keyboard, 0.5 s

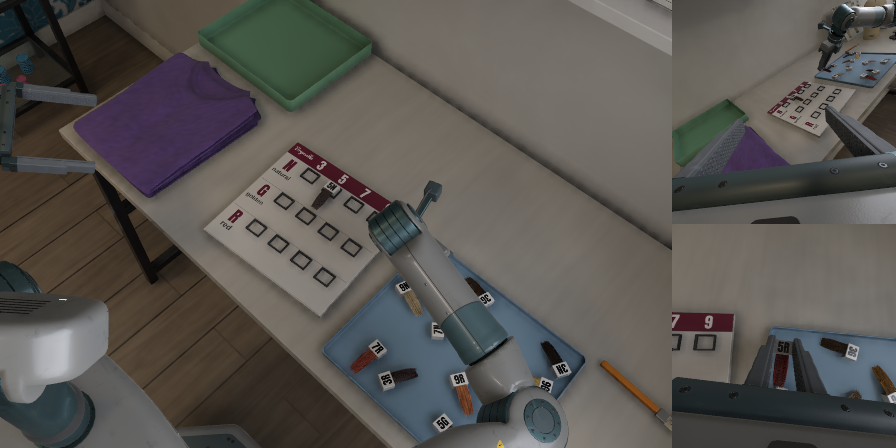R 204 1038 608, 37 85 36, 70 0 -72, 27. L -419 845 724, 92 34 18, 14 14 -98, 128. Base. Camera 1103, 2 84 54, 100 -2 0

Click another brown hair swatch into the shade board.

R> a133 r7 w15 q3 x26
